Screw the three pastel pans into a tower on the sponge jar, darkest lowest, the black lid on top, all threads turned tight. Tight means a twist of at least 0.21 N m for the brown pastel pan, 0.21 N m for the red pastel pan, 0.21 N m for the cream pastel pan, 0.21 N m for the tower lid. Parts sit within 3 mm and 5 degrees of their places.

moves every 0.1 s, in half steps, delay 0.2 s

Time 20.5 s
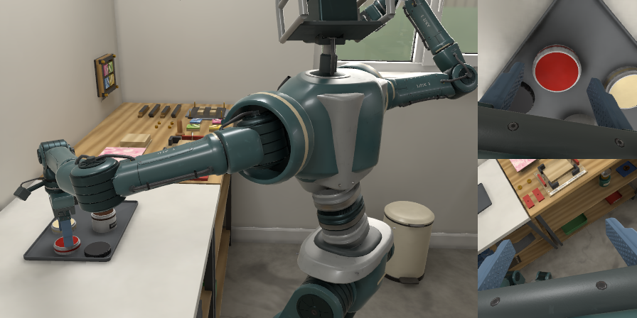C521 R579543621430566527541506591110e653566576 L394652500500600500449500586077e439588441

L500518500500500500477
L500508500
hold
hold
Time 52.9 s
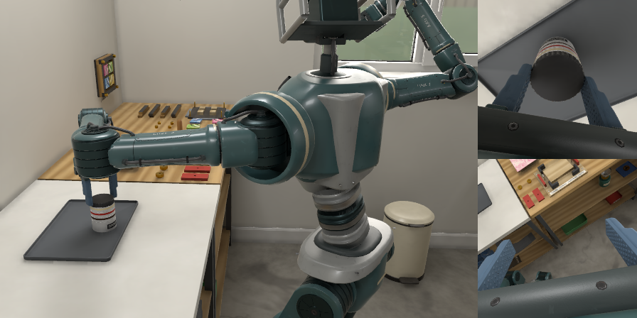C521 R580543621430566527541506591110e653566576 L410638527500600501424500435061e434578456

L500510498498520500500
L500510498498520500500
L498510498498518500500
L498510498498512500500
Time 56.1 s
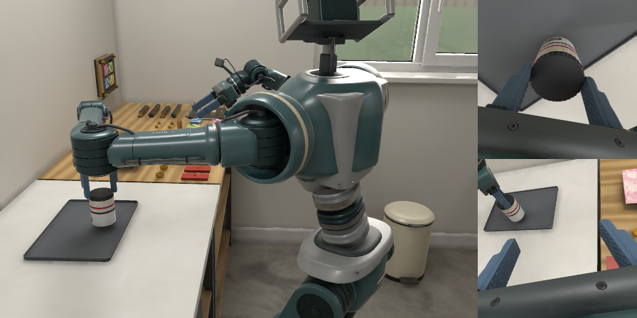C521 R464599585418551475475507597094e572600630 L410633527500600500569500573061e434576456

R459566409499480506500e451546471 L500498500500412502500
R455566409499478506497e449542466 L500498500500412500500
R447564416501478506500e442540462 L500500500500414500500
R434562425501478508500e436534459 L500500500500414500500
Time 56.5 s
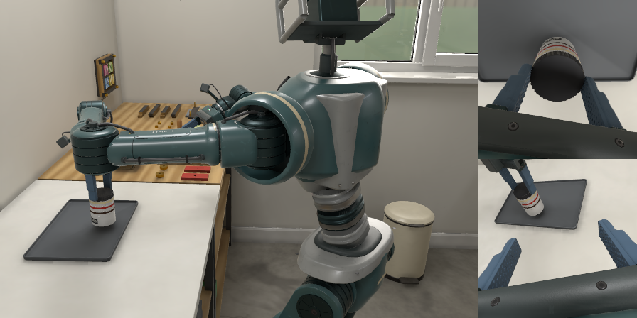C521 R455614565421548463460506592091e560610623 L410633527500600500509500600061e434576456

R424562436499478506500 L500500500500412502500
R418562443499480506497 L500498500500412502500
R415562447499480506500 L500498500500414500500
R419562449499480506500 L500500500502414500500
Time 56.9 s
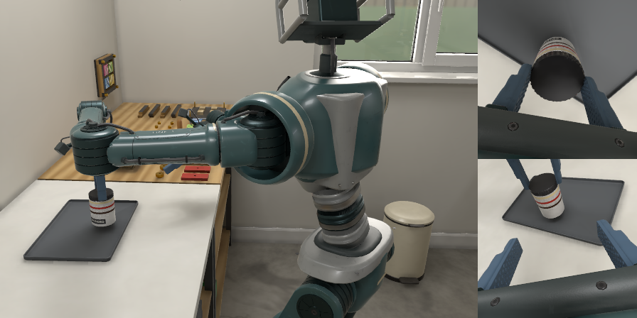C521 R439628549425544450446503584088e545616613 L410633527500600500447500585061e434576456

R430556456499484506500 L500500500500412500500
R444552462500488504500 L500500500500414502500
R461540474500490504500 L500498502500430502500
R476526483500494502500 L500498500500450500500e500494500
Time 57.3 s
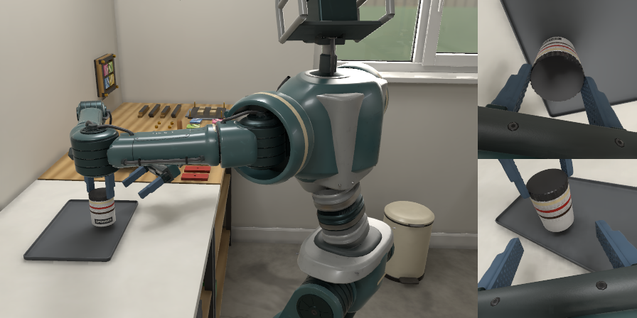C521 R424641539431542441435501576088e531618601 L410633527500600500406500535061e434577456

R489512493 L502498500500474500500
R496502498500500500500
L500500500
R500500502
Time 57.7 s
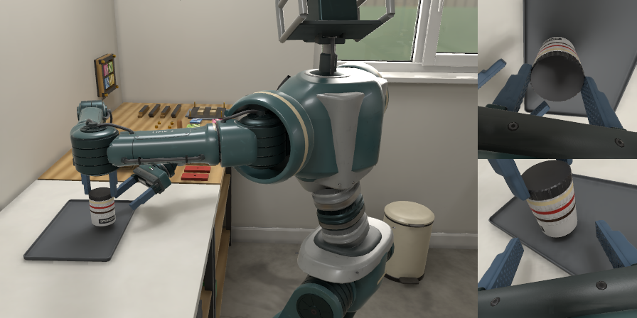C521 R421644536432541439433500574088e529619596 L410633527500600500401500512061e434576456

hold
R494504497500500500495
R485512486
R475520473500500500494
R465526466
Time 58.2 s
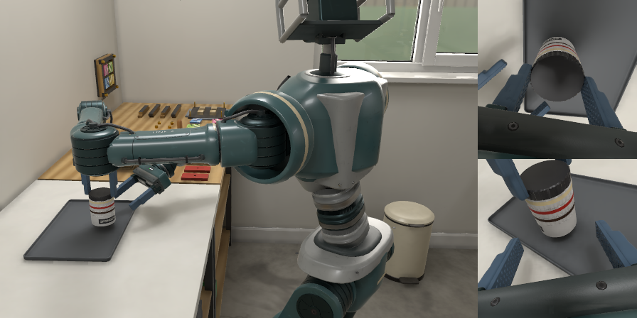C521 R420645536432541439433500574083e527619594 L410633527500600500401500512061e434576456

R462526464500500502496
R461524466
R467522470
R476516479
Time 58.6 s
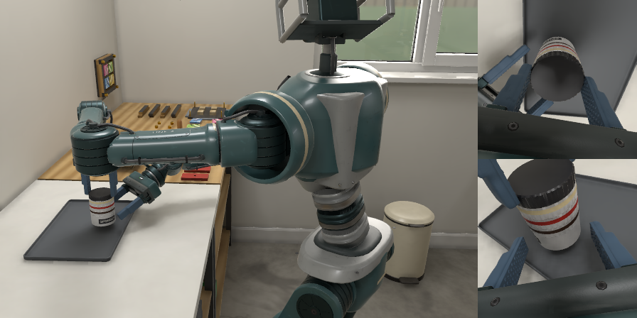C521 R412650528432540439433500574076e520619582 L410633527500600500401500512061e434576456

R485510486
hold
hold
R500498502500500500467
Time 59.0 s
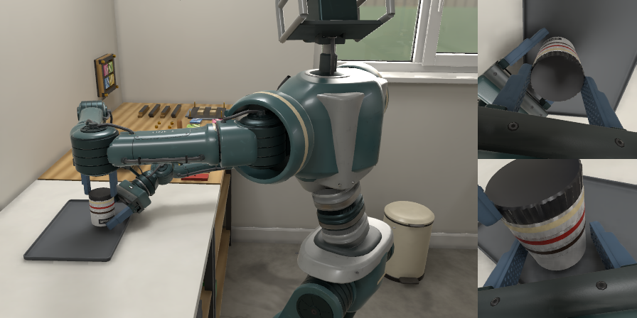C521 R408653524432541439433500574076e517618575 L410633527500600500401500512061e434576456

hold
R500500500
hold
hold
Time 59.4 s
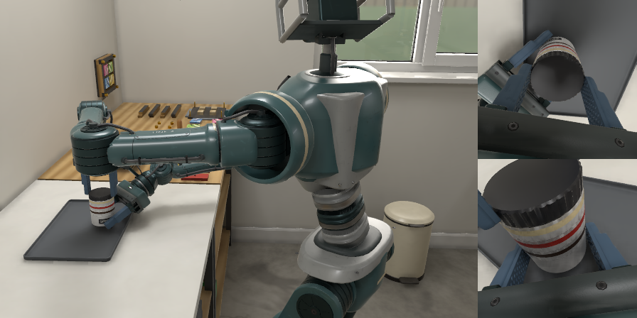C521 R408653524432541439433500574061e517618576 L410633527500600500401500512061e434576456

hold
hold
hold
hold
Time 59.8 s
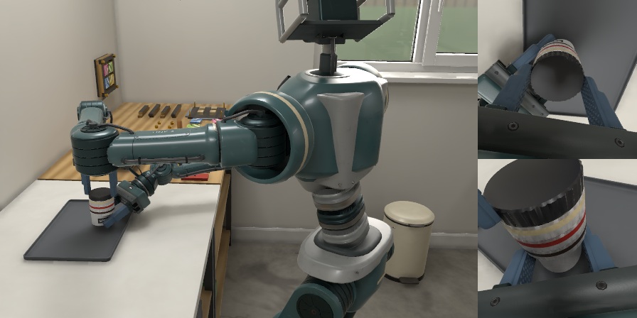C521 R408653524432541439433500574049e517618575 L410633527500600500401500512061e434576456

R500500500500500500492 L500498500500520498500
L500500500500544498500
L502500500500568500500
R500500500500500500504 L502500500500588500500
L502498500500596498500
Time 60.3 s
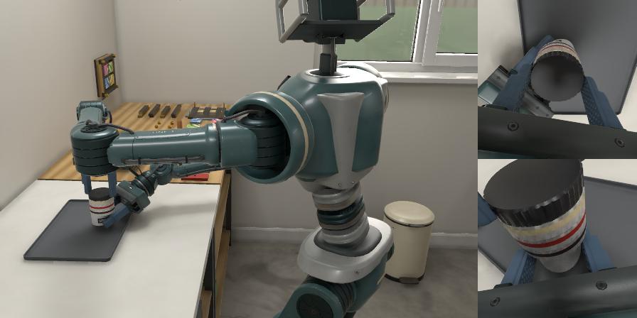C521 R408653524432541439433500574048e517618575 L410633527500600500406500534061e434577456

L500498500498598498500
L502500500498598498500
L502500500500600498500
L502500498500600498500
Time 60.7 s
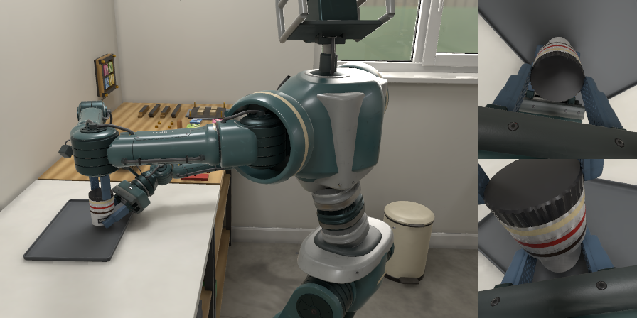C521 R408653524432541439433500574048e517618576 L410633527500600500451500587061e434577457

L502498498500600498500
L502498498500600498500e498492502
L502500500498600498500
L502498500498602498500
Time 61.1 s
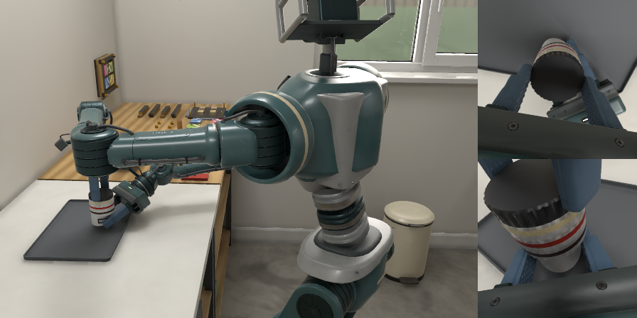C521 R408653524432541439433500575048e517618576 L410633527499600500531500595061e434576456

L502498498498600498500
L502500498500594498500
L502500498500584498500
L502500498498572498500
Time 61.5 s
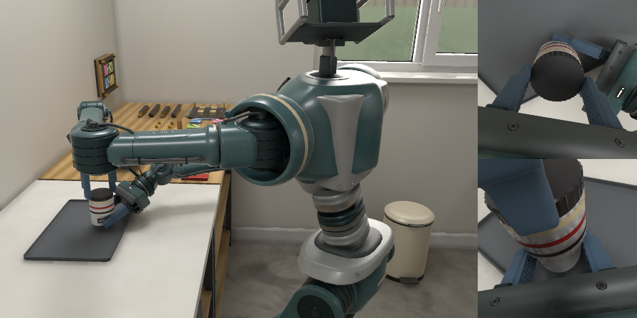C521 R408653524432541439434500575048e517619576 L410633527499600500581501558061e434576456

L502498498498562498500
L502498498498548498500
L502500498498536498500
L502500498498522498500
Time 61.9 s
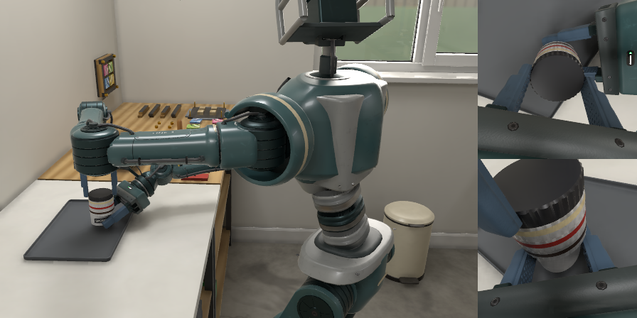C521 R407653524431541440434499575049e517619576 L410633527499600500599501514061e434576456

hold
hold
L500500496500504500500
hold
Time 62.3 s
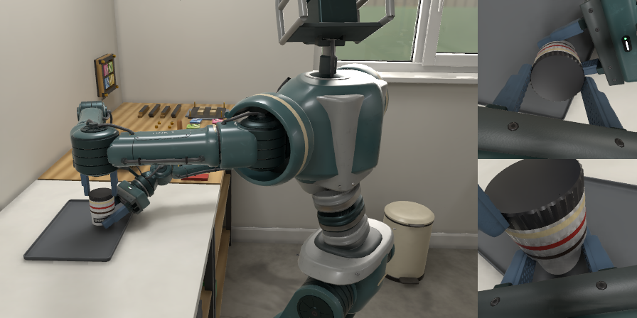C521 R407653524431541440434500575048e517619576 L410633527500600500600500502061e434577456

L500500496498502500500
R502498502498498500528
hold
hold
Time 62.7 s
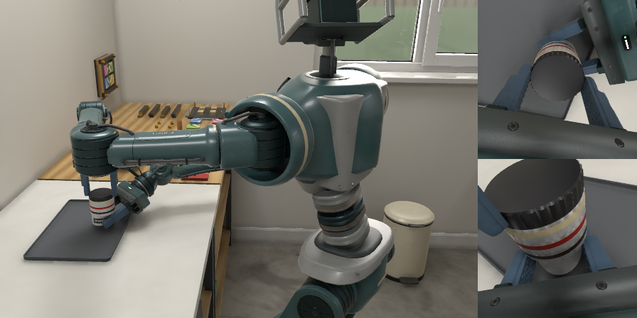C521 R407653524432541440434500575053e517619576 L410633527500600500600500501061e434577456

R502500498
hold
hold
R504498502500500500509 L500498502500496500500
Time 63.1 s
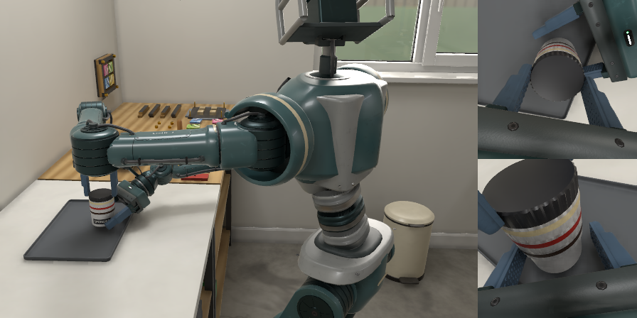C521 R408653524432540439433500574076e517619576 L410633527500600500600500500061e434577456

R522488520 L500498500500472500500
R542474539500500500508 L500498500500444502500
R561462555 L500500500500418502500e500494498
R570452558500500500505 L500500502500400502500
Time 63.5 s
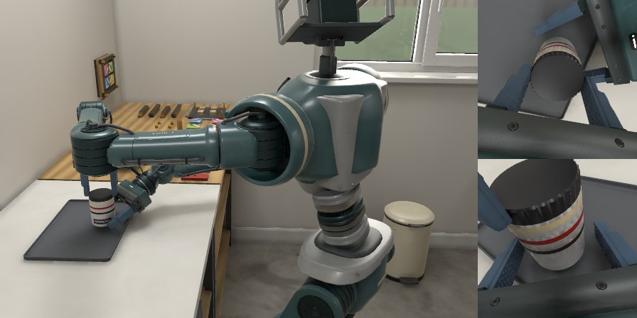C521 R411651527432541439433500575089e521620585 L410633527500600500599500515061e434577456

R570444558 L500504500500392500500
R567440555500498500504 L502510500502394500500
R557436550 L500516500500404502500
R550438544 L500518500500422502500
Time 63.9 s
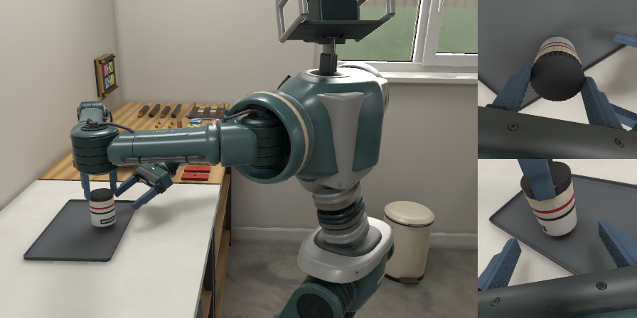C521 R427639541432540439433500575098e534617604 L410634527500600500555500584061e434577456

R537452532 L500516502500454500500
R526466523 L500512500500482500517
R513482511 L500508500
hold
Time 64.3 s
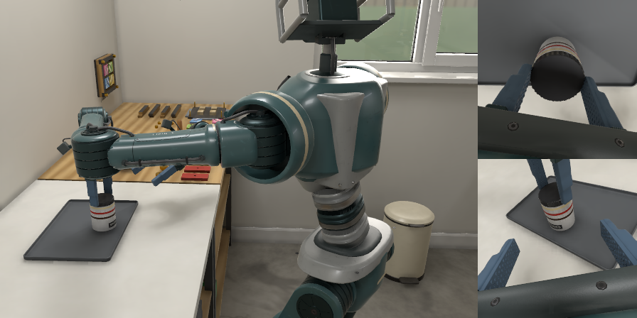C521 R435629548432540439433500574098e542613613 L410638527500600500520500598061e435579457

hold
hold
hold
hold
